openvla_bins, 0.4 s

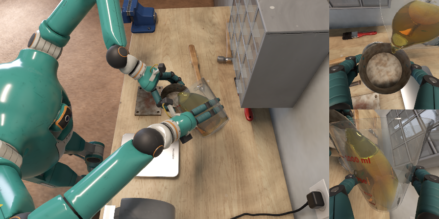R 115 9 726, 65 -30 70, 58 -39 -71, 102, tips 0 -62 145, 12 58 147, -12 56 147. L 37 -45 838, 76 49 42, -24 81 -53, 94, tips 0 59 146, 12 -52 147, -12 -53 146. Camera 1721, -7 -55 -83

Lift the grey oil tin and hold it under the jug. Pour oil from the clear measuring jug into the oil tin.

128 127 127 126 129 128 175 128 128 128 128 128 128 128 128 128 128 128 128 128 128 128 159 128 128 128 128 128 128 128 128 128
